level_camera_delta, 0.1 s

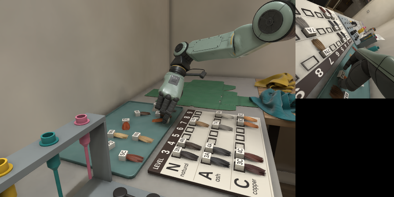R 62 319 726, -28 96 9, -29 0 -96, 22, tips 20 27 149, 20 85 150, 8 53 89, -14 48 79. Base. Camera 1149, -1 32 95, 100 3 0

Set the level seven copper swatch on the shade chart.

R500503502500500500489t500509500i501491500m500499500r500500500
